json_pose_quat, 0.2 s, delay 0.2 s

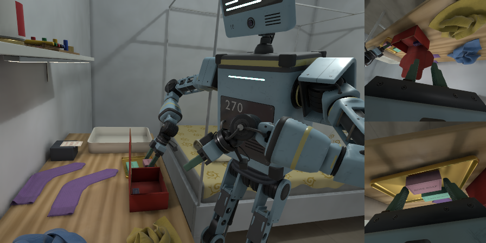R 289 -405 28, 48 -15 -86, 27 96 -1, 89. L 395 75 238, 33 -63 -71, 89 46 0, 32. Base. Camera 796 560 523, -57 -78 -24, -82 57 7
{"right": {"position": [0.289, -0.405, 0.028], "rotation": [0.258, 0.130, 0.956, -0.041], "gripper": 0.089}, "left": {"position": [0.395, 0.075, 0.238], "rotation": [0.328, 0.480, 0.789, -0.198], "gripper": 0.032}, "base": [0.000, 0.000, 0.000]}

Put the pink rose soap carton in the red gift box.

{"right": {"position": [0.290, -0.405, 0.028], "gripper": 0.086}, "left": {"position": [0.395, 0.076, 0.238]}}
